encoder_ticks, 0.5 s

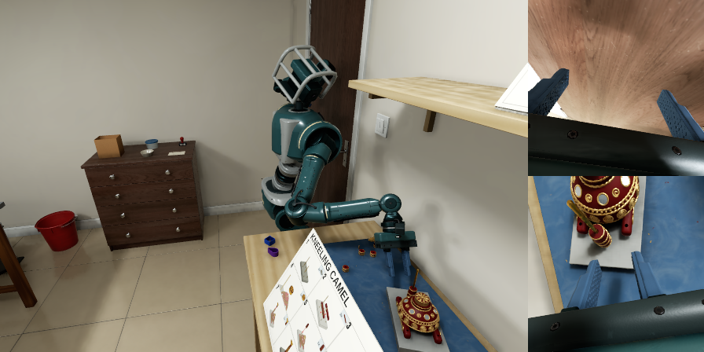R joints -46 38 63 113 -152 93 69, 131 -689 95, -8 -56 -83, -99 15 -1, 38. L joints 142 -7 64 139 79 103 -128, 214 455 408, 82 16 -55, 17 -98 -3, 110. Torso joints 410. Base. Camera -394 -1270 733, 17 89 -41, 98 -20 -3
1525,2483,2765,3332,313,3112,2830,38,3663,1970,2772,3634,2948,3223,586,110,410,0,0,2048

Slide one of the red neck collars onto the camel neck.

1454,2129,2871,3568,395,2990,2496,38,3663,1970,2772,3634,2948,3223,587,110,410,0,0,2048
